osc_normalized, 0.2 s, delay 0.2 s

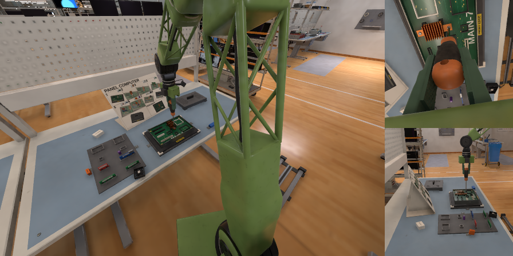R 671 194 210, 0 0 -100, -83 -56 0, 31. Base. Camera 22 181 619, 74 -12 -66, -16 -99 0

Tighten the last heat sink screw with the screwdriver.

[0.000, 0.000, 0.000, -0.003, -0.005, -0.487, 0.59, 0.000, 0.000, 0.000]
